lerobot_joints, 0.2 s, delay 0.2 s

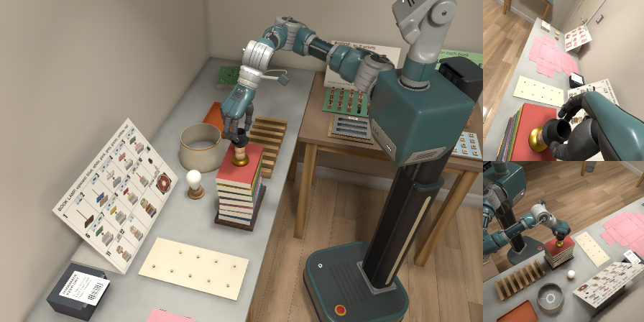R joints 98 59 -80 118 87 -69 24, 495 -118 341, -2 -1 -100, 80 60 -2, 42, tips 15 18 124, 24 75 125, 7 75 125, -10 40 65, -22 40 59. Torso joints 716. Base. Camera 690 729 1054, -16 -70 -69, -97 24 -1
{"j1.pos": 97.6, "j2.pos": 59.3, "j3.pos": -80.2, "j4.pos": 117.7, "j5.pos": 87.1, "j6.pos": -69.4, "j7.pos": 24.1, "grip.pos": 43, "thumb_x.pos": 15.4, "thumb_y.pos": 18.4, "thumb_z.pos": 124.3, "index_x.pos": 23.9, "index_y.pos": 74.5, "index_z.pos": 125.1, "middle_x.pos": 6.6, "middle_y.pos": 75.4, "middle_z.pos": 125.4, "ring_x.pos": -9.6, "ring_y.pos": 40.3, "ring_z.pos": 65.3, "little_x.pos": -21.7, "little_y.pos": 39.6, "little_z.pos": 58.6, "t1.pos": 716.2, "forward.pos": 0.0, "left.pos": 0.0, "turn_left.pos": 0.0}

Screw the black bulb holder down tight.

{"j1.pos": 90.3, "j2.pos": 53.7, "j3.pos": -73.0, "j4.pos": 99.9, "j5.pos": 116.0, "j6.pos": -77.9, "j7.pos": -36.9, "grip.pos": 44, "thumb_x.pos": 15.4, "thumb_y.pos": 18.2, "thumb_z.pos": 124.3, "index_x.pos": 23.9, "index_y.pos": 74.6, "index_z.pos": 125.1, "middle_x.pos": 6.6, "middle_y.pos": 75.3, "middle_z.pos": 125.4, "ring_x.pos": -9.6, "ring_y.pos": 40.3, "ring_z.pos": 66.3, "little_x.pos": -20.8, "little_y.pos": 38.6, "little_z.pos": 60.0, "t1.pos": 716.3, "forward.pos": 0.1, "left.pos": 0.1, "turn_left.pos": 0.0}
